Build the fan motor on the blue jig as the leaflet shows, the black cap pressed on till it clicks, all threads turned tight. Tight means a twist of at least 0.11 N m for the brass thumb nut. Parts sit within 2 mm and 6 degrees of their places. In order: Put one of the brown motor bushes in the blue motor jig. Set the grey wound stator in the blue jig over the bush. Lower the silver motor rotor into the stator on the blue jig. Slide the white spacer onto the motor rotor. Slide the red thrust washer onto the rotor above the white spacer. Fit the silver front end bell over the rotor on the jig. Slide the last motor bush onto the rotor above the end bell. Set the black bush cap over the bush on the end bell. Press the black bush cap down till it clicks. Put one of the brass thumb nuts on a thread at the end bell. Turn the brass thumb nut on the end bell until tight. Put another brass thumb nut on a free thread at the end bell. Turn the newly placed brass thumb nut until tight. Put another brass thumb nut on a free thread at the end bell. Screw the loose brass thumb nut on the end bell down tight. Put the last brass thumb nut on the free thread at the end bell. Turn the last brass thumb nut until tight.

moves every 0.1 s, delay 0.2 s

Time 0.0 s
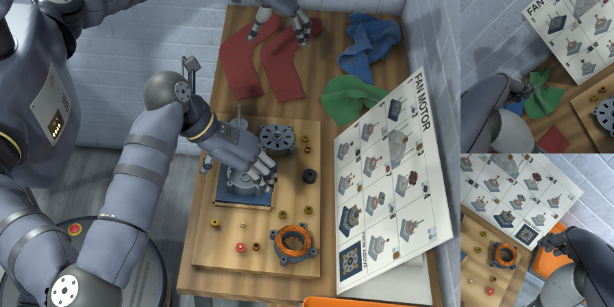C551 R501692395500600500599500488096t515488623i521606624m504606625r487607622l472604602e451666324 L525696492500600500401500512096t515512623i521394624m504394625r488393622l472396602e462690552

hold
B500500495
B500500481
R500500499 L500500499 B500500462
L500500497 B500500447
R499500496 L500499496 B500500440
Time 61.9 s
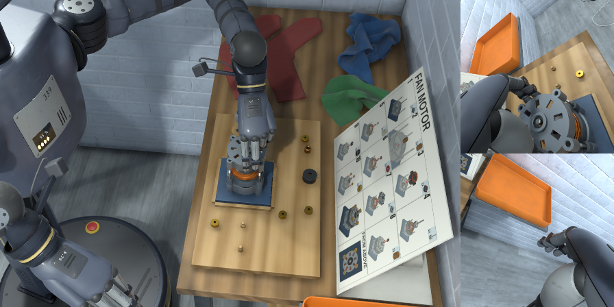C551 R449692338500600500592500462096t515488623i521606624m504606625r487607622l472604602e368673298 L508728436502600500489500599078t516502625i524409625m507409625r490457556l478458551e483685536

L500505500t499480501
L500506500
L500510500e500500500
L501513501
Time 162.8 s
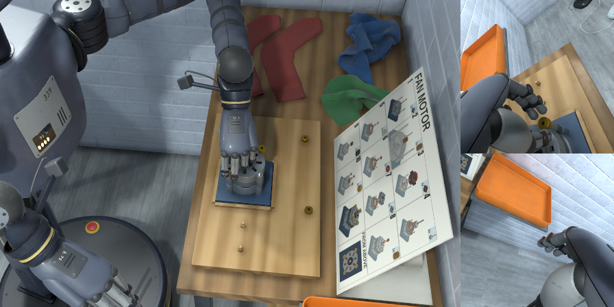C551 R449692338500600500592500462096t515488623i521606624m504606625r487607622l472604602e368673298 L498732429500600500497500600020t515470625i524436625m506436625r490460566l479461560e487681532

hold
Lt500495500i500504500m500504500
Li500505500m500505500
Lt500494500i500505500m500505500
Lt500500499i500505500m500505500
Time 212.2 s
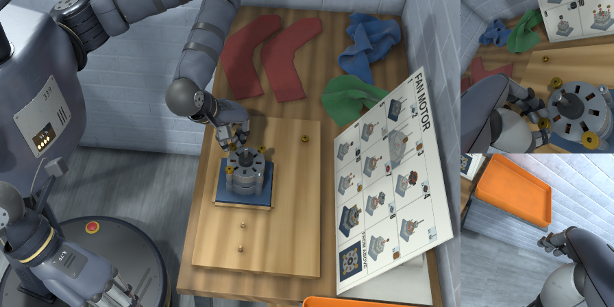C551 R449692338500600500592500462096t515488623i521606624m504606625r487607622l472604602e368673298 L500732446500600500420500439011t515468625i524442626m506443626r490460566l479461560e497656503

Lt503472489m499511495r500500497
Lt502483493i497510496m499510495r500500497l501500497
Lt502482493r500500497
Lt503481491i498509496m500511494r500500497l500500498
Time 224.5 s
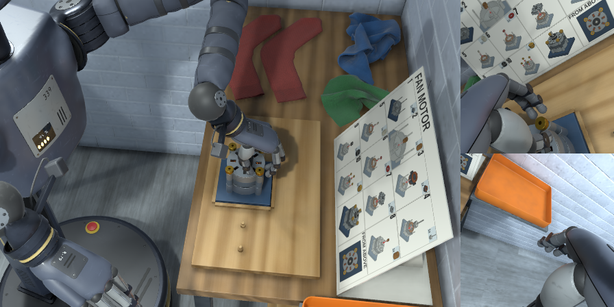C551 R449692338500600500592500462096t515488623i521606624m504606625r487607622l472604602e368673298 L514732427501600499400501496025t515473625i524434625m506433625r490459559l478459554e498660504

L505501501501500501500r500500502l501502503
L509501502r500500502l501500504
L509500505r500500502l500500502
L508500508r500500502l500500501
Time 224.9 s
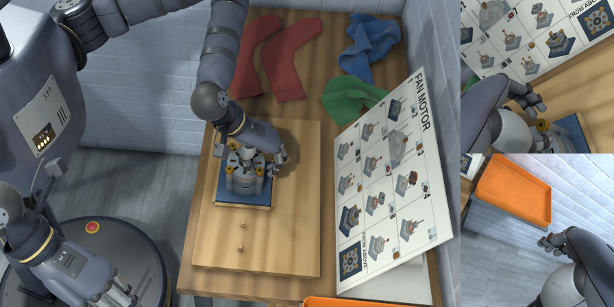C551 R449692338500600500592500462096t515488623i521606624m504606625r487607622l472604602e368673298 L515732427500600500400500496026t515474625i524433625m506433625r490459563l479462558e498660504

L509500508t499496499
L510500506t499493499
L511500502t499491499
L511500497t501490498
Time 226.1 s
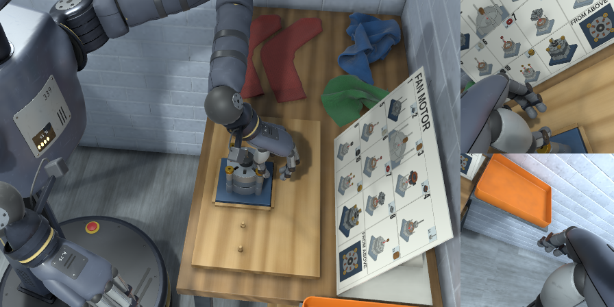C551 R449692337500600500592500462096t515488623i521606624m504606625r487607622l472604602e368673298 L521732425500600500400500496020t517467623i524433625m506433625r490459566l479461559e498662502

L491500506t497509501
L494500510t495510502
L498500513t493509501
L502501513t491507501
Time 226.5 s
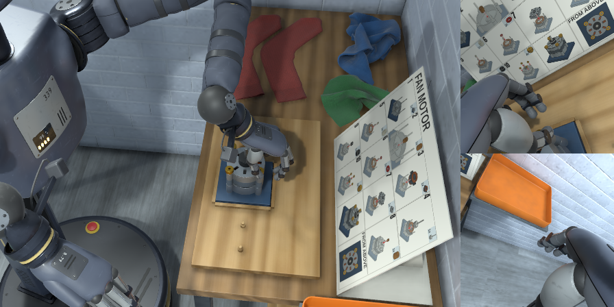C551 R449692337500600500592500461096t515488623i521606624m504606625r487607622l472604602e368673298 L518732426500600500400500496025t521472624i524433625m506433625r490459566l479461559e498661503

L506501511t491501500
L509500507t493496499
L510499502t497495499
L509499497t500494499
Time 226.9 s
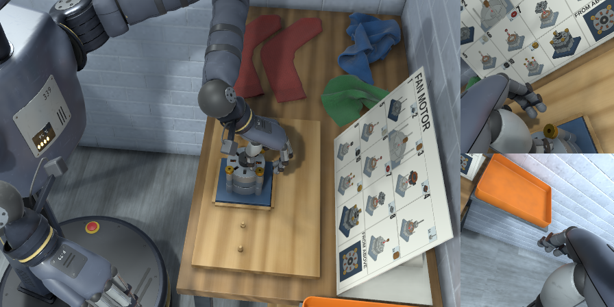C551 R449692338500600500592500462096t515488623i521606624m504606625r487607622l472604602e368673298 L519732430500600500400500496033t511480625i524433625m506433625r490459566l479461559e497661507

L507500494t502495499
L504500491t504494500
L501500490t506496500
L497500489t508498501
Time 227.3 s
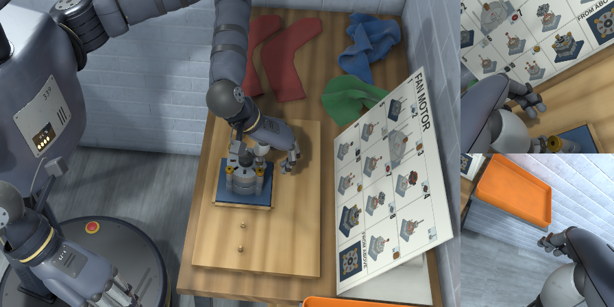C551 R449692338500600500592500462096t515488623i521606624m504606625r487607622l472604602e368673298 L522732428500600500400500496026t508474623i524433625m506433625r490459566l479461559e497662505

L493500490t510500501
L491500493t509504501
L489501498t506506501
L489501502t504508502e499495500
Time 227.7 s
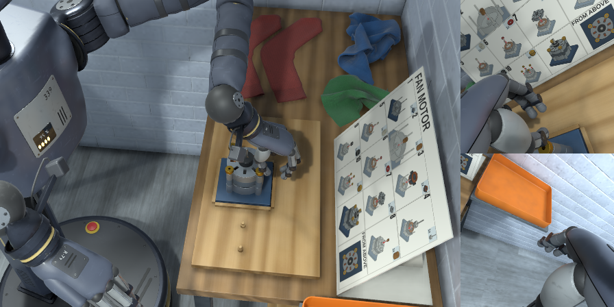C551 R449692338500600500592500462096t515488623i521606624m504606625r487607622l472604602e368673298 L521732425500600500400500496020t515467623i524433625m506433625r490459566l479461559e498661503

L491501506t501510502e498495504
L494501509t497510502e498500508
L498500511t495507501
L502500512t493505500
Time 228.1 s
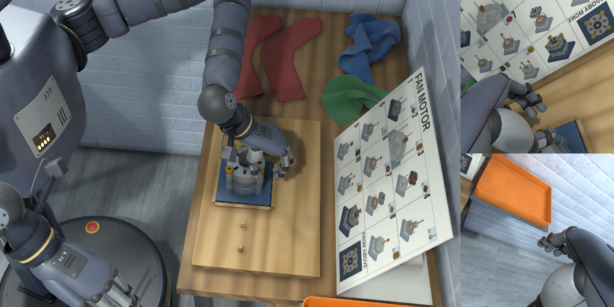C551 R449692337500600500592500461096t515488623i521606624m504606625r487607622l472604602e368673298 L518732426500600500400500496025t522473624i524433625m506433625r490459566l479461559e498660502

L506500510t492501500
L508500507t492496499
L510500503t493492499
L511500499t496489498
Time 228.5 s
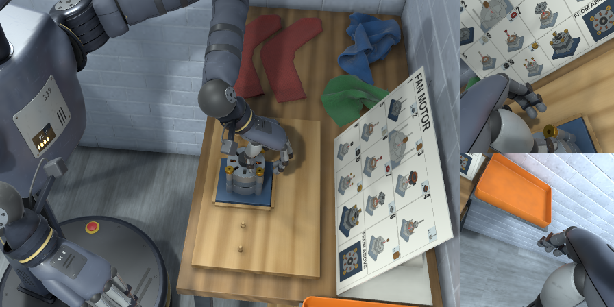C551 R448692338500600500592500461096t515488623i521606624m504606625r487607622l472604602e368673298 L519732429500600500400500496037t517484626i524433625m506433625r490459566l479461559e497661506

L509500494t499488498
L505500490t503489499
L501500489t505493500
L497500490t506497500
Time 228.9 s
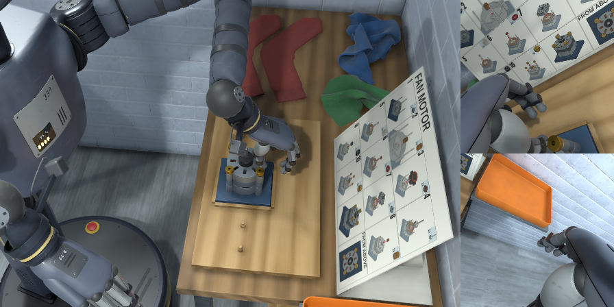C551 R449692338500600500592500462096t515488623i521606624m504606625r487607622l472604602e368673298 L523732428500600500400500496024t509472623i524433625m506433625r490459566l479461559e497661505

L494500492t505501501
L492500495t504503501
L491500499t503505501
L490500503t502509502
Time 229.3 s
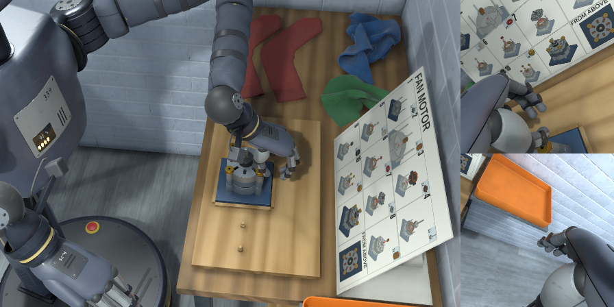C551 R449692338500600500592500462096t515488623i521606624m504606625r487607622l472604602e368673298 L521732425500600500400500496018t514466623i524433625m506433625r490459566l479461559e498661502

L491500506t500511502e498496505
L494500509t497512502
L497501512t494513502
L501501513t491511501
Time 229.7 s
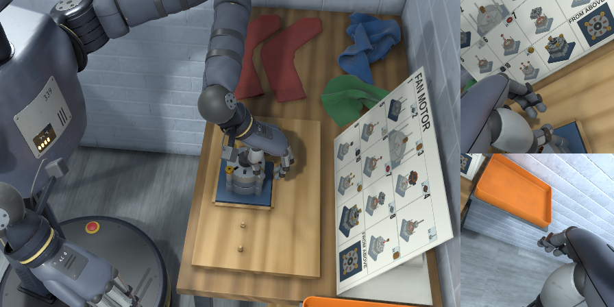C551 R449692337500600500592500461096t515488623i521606624m504606625r487607622l472604602e368673298 L518732426500600500400500496022t522470624i524433625m506433625r490459566l479461559e498660503

L505502512
L509501508t490499500
L510500503t494495500
L509500498t497493500
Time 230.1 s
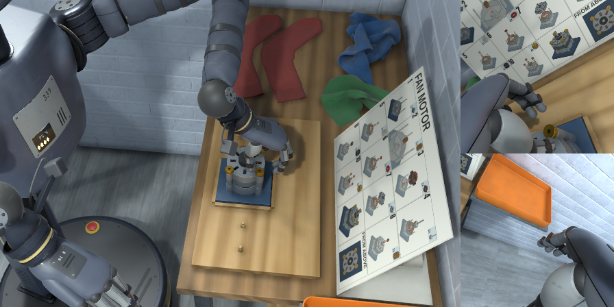C551 R449692338500600500592500462096t515488623i521606624m504606625r487607622l472604602e368673298 L519732430500600500400500496035t513483625i524433625m506433625r490459566l479461559e497661507

L507500494t500493499
L505500491t503493499
L501500490t506495499
L497500489t508497500
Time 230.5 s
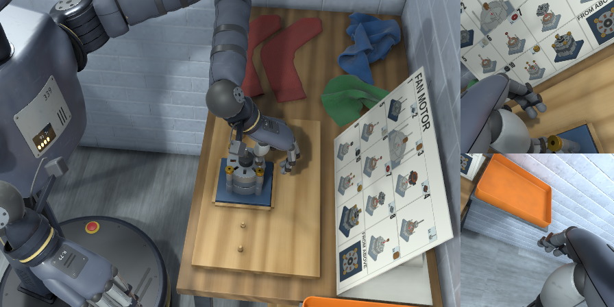C551 R449692338500600500592500462096t515488623i521606624m504606625r487607622l472604602e368673298 L522732429500600500400500496028t508476624i524433625m506433625r490459566l479461559e497661506

L494499490t511498501
L491499491t512502502
L489500496t508506502
L489500502t505508502
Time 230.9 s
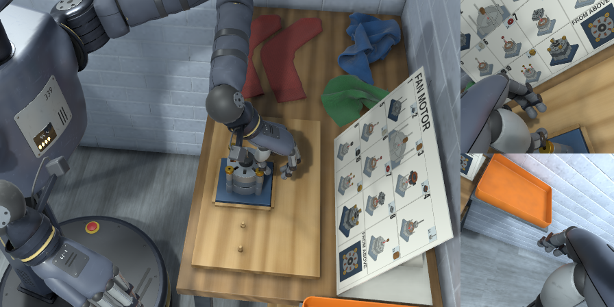C551 R449692338500600500592500462096t515488623i521606624m504606625r487607622l472604602e368673298 L521732425500600500400500496019t515466623i524433625m506433625r490459566l479461559e498661502

L491500507t501506501
L492500508t498504500e498496505
L492500506t496503500
L493500503t494502500
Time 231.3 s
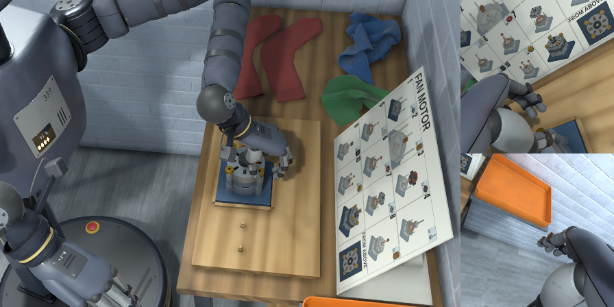C551 R449692338500600500592500461096t515488623i521606624m504606625r487607622l472604602e368673298 L517732426500600500400500496027t521474625i524433625m506433625r490459566l479461559e498661503

L495500501t495500500
L497500500t497499500
Lt499498500
L499500500
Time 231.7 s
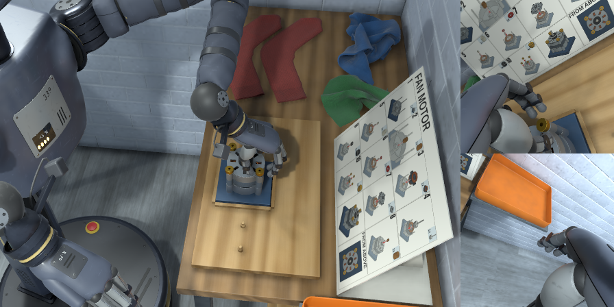C551 R449692338500600500592500462096t515488623i521606624m504606625r487607622l472604602e368673298 L515732427500600500400500496028t515476625i524433625m506433625r490459566l479461559e498660504

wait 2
L505501501
L509501502
L509501505
L508500508
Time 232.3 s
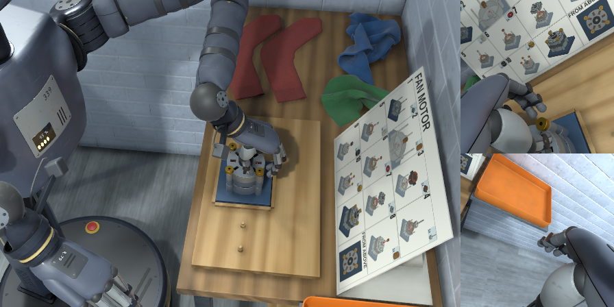C551 R449692338500600500592500462096t515488623i521606624m504606625r487607622l472604602e368673298 L516732427500600500400500496027t515474625i524433625m506433625r490459566l479461559e498661504

L509500508t499495499
L510500506t500493499
L511500502t500491498
L510500497t502490498
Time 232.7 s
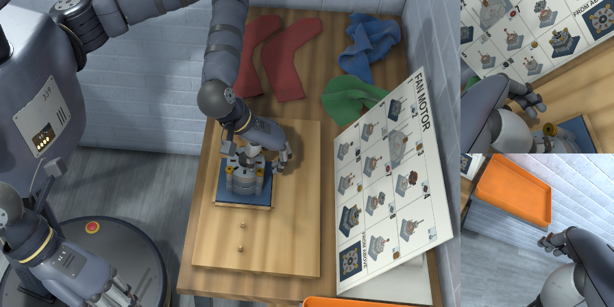C551 R448692338500600500592500462096t515488623i521606624m504606625r487607622l472604602e368673298 L519732430500600500400500496032t514480625i524433625m506433625r490459566l479461559e497661507

L508500492t503491498
L504500490t503496499
L500499490
L497500491t502502501
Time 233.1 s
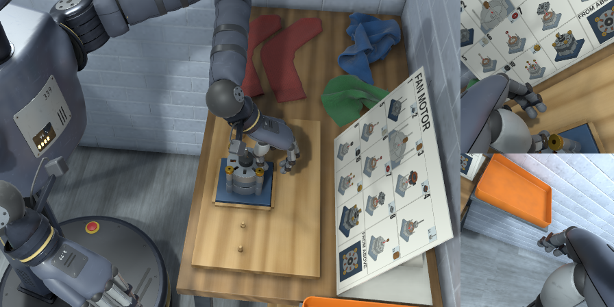C551 R449692338500600500592500462096t515488623i521606624m504606625r487607622l472604602e368673298 L522732429500600500400500496022t513469623i524433625m506433625r490459566l479461559e498662505

L494500493t502503501
L492500495t501505502e501496494
L491501499t500506502
L490500502t499509502
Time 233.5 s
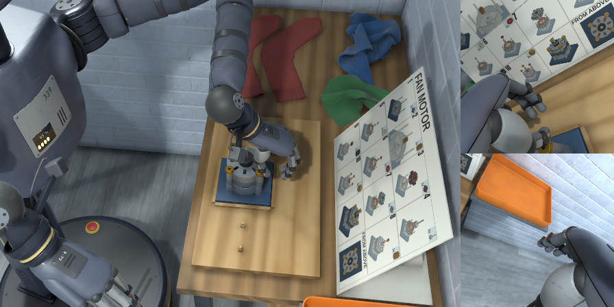C551 R449692338500600500592500462096t515488623i521606624m504606625r487607622l472604602e368673298 L521732425500600500400500496020t516467623i524433625m506433625r490459566l479461559e498662503

L491500507t498510502
L494501510t495511502
L498501513t493510501
L503501513t492505500
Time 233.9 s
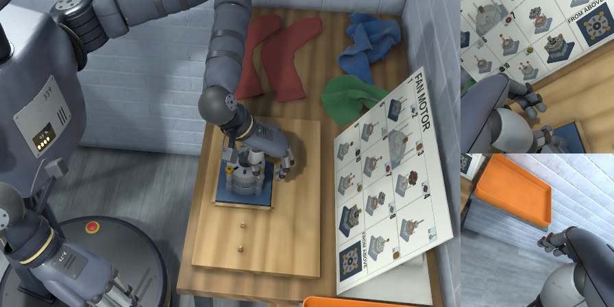C551 R449692337500600500592500461096t515488623i521606624m504606625r487607622l472604602e368673298 L518732426500600500400500496024t521471624i524433625m506433625r490459566l479461559e498661503

L506501510t492500500
L509500507t494496499
L510499502t498494499
L509499497t500494499
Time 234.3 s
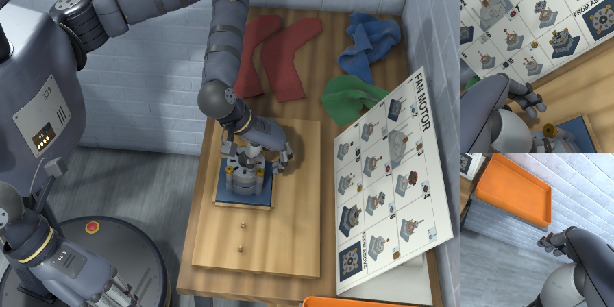C551 R449692338500600500592500462096t515488623i521606624m504606625r487607622l472604602e368673298 L519733430500600500400500496034t512481625i524433625m506433625r490459566l479461559e497662507

L506500493t503495500
L504500491t504495500
L501500490t507496500
L497501489t508498500
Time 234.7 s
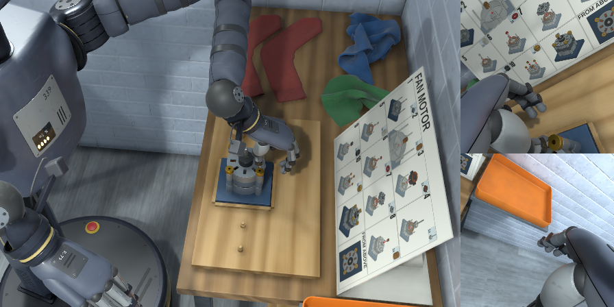C551 R449692338500600500592500462096t515488623i521606624m504606625r487607622l472604602e368673298 L522732429500600500400500496028t508475624i524433625m506433625r490459566l479461559e498662506

L493501490t509501501e502498491
L491500494t507505501e501497493
L490500499t505506501e500497498
L490500503t501507501
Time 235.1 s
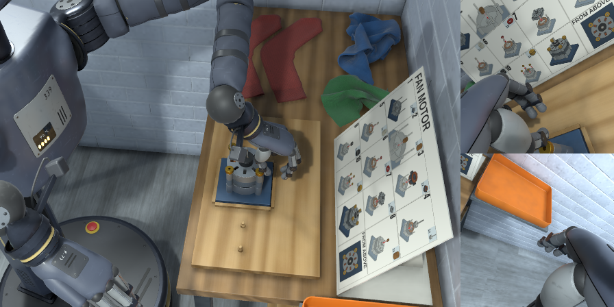C551 R449692338500600500592500462096t515488623i521606624m504606625r487607622l472604602e368673298 L521732425500600500400500496020t516468623i524433625m506433625r490459566l479461559e498661502

L492501507
L496500509t497505501
L499500511t494504501
L502500512
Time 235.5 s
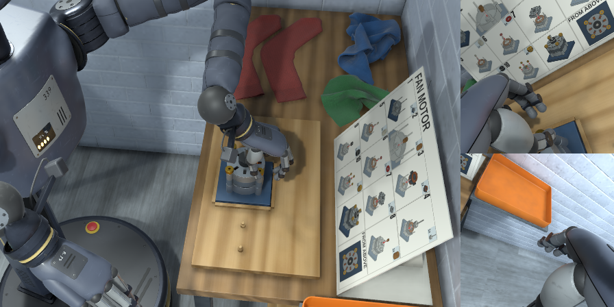C551 R449692337500600500592500461096t515488623i521606624m504606625r487607622l472604602e368673298 L518732426500600500400500496026t522473624i524433625m506433625r490459566l479461559e498661503

L506500510t491499500
L509500507t491495499
L511500503t493492498
L511500498t497490498
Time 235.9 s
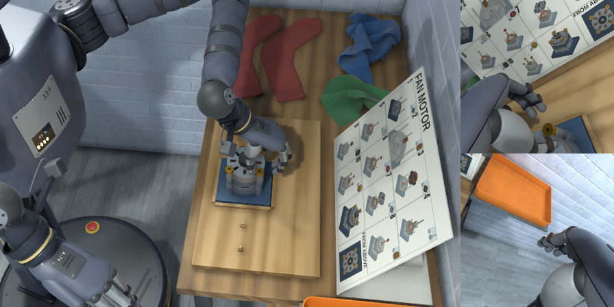C551 R448692338500600500592500462096t515488623i521606624m504606625r487607622l472604602e368673298 L518732430500600500400500496035t516482626i524433625m506433625r490459566l479461559e497661507

L508500493t500492499
L504500491t502495499
L501500490t504497500
L497500490t505500500
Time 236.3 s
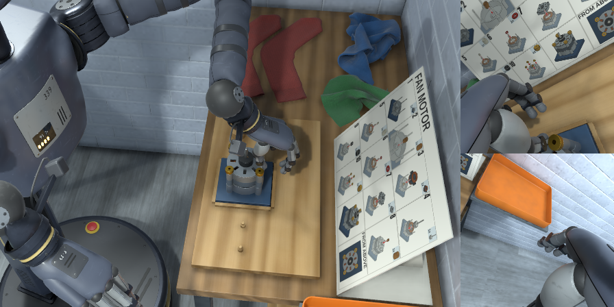C551 R449692338500600500592500462096t515488623i521606624m504606625r487607622l472604602e368673298 L522732429500600500400500496024t509472624i524433625m506433625r490459566l479461559e498662505

L494500492t505502501
L492500496t504505501e500495495
L490500499t503506502e500497498
L489500502t502510502e500500502
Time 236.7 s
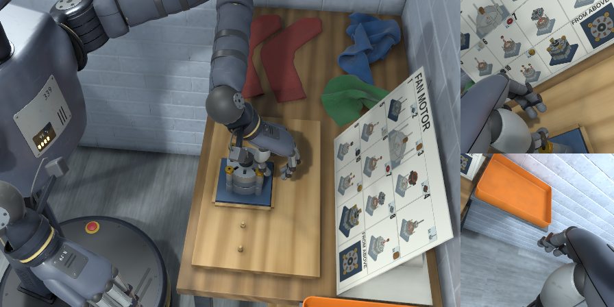C551 R449692338500600500592500462096t515488623i521606624m504606625r487607622l472604602e368673298 L521732425500600500400500496019t514466623i524433625m506433625r490459566l479461559e498661502

L491500506t500513503e499499506
L494501510t497512502
L497501512t494512502
L502501513t491508501
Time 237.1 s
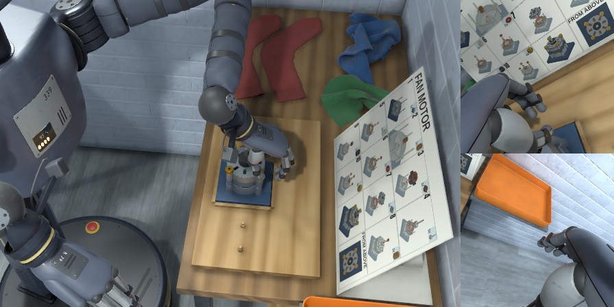C551 R449692337500600500592500461096t515488623i521606624m504606625r487607622l472604602e368673298 L518732425500600500400500496021t521468623i524433625m506433625r490459566l479461559e498661502

L507500511t491503500
L509500507t493497499
L509499502t497495499
L509500497t499494499
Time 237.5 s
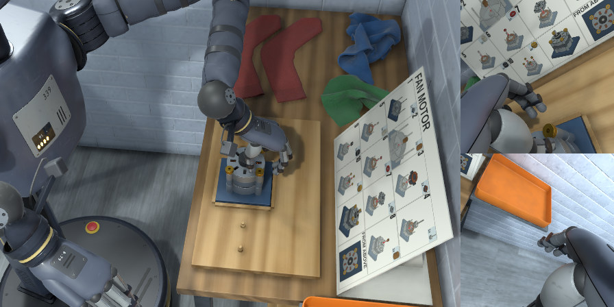C551 R449692338500600500592500462096t515488623i521606624m504606625r487607622l472604602e368673298 L519732430500600500400500496035t513482625i524433625m506433625r490459566l479461559e497661507

L507500493t501494500
L504500491t504494500
L501499490t507493500
L498500489t509495500
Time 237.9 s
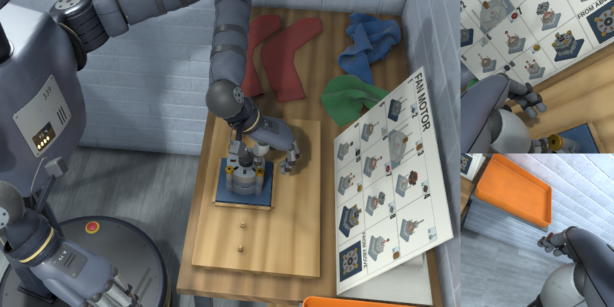C551 R449692338500600500592500462096t515488623i521606624m504606625r487607622l472604602e368673298 L522732429500600500400500496030t507478624i524433625m506433625r490459566l479461559e498662505

L494500489t511497500
L490500491t511502501
L489500497500500500500t507504501
L490500504t504506501e498495502
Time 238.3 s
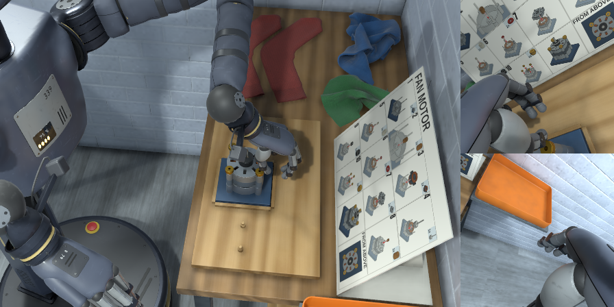C551 R449692338500600500592500462096t515488623i521606624m504606625r487607622l472604602e368673298 L521732425500600500400500496020t515467623i524433625m506433625r490459566l479461559e498662502

L491500508t500504501e498497506
L491500508t496504501e498498505
L492500505t493505501e499499504
L493500504t492504500
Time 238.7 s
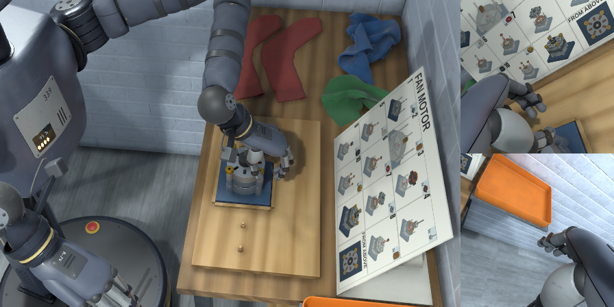C551 R449692338500600500592500461096t515488623i521606624m504606625r487607622l472604602e368673298 L517732426500600500400500497024t523471624i524433625m506433625r490459566l479461559e498660503

L495500502t493502500
L497500501t498499500
hold
hold
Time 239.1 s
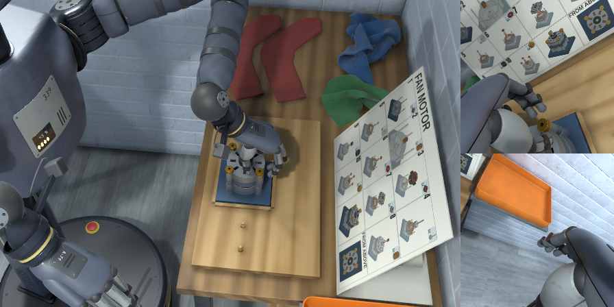C551 R449692338500600500592500462096t515488623i521606624m504606625r487607622l472604602e368673298 L515732427500600500400500496028t514476625i524433625m506433625r490459566l479461559e498661504

hold
L500500500
hold
L504501500
L508501500
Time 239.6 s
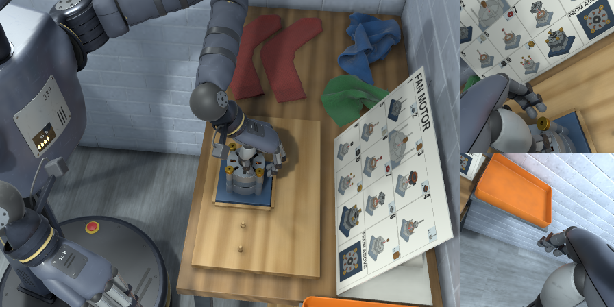C551 R449692338500600500592500462096t515488623i521606624m504606625r487607622l472604602e368673298 L514732427500600500400500496027t514474625i524433625m506433625r490459566l479461559e498661504

L509501504
L508500508
L508500508t500495499
L510500506
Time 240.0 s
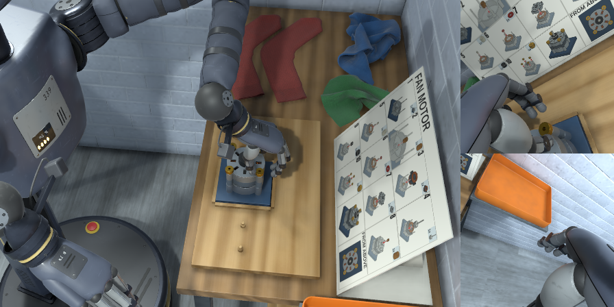C551 R448692337500600500592500462096t515488623i521606624m504606625r487607622l472604602e368673298 L517733428500600500400500497031t515479625i524433625m506433625r490459566l479461559e498661505

L511500502t500491498
L511500497t502490498
L508500493t504490498
L505499490
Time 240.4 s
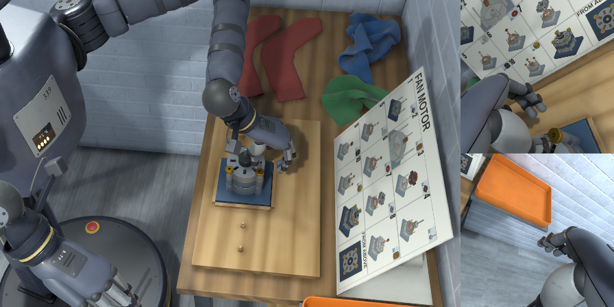C551 R449692338500600500592500462096t515488623i521606624m504606625r487607622l472604602e368673298 L521733430500600500400500496028t511475624i524433625m506433625r490459566l479461559e497662507

L500500488t505497500
L497500490t503501501
L494500493t500504501
L493500496t499505501e501497494
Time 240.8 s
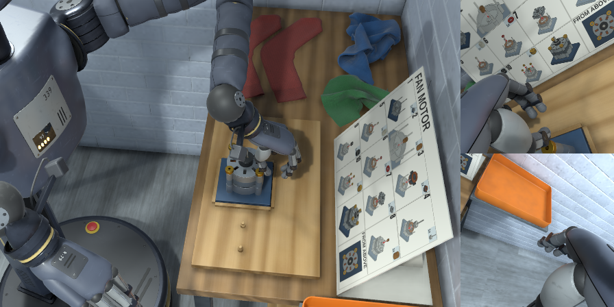C551 R449692338500600500592500461096t515488623i521606624m504606625r487607622l472604602e368673298 L522733426500600500400500497020t516468623i524433625m506433625r490459566l479461559e498662504

L491500499t498506501e500496498
L490500503t497508502e499498502
L491500507t496509502e498498506
L494501510t495510502e498500509
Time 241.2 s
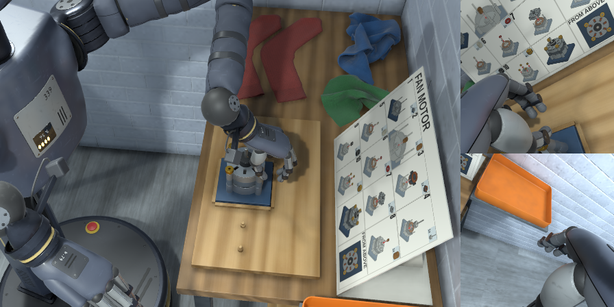C551 R449692337500600500592500462096t515488623i521606624m504606625r487607622l472604602e368673298 L519733424500600500400500496020t518468623i524433625m506433625r490459566l479461559e498661502

L498501512t493508501e498501511
L502501513t491505500
L506501511t491500499
L509500507t493496499
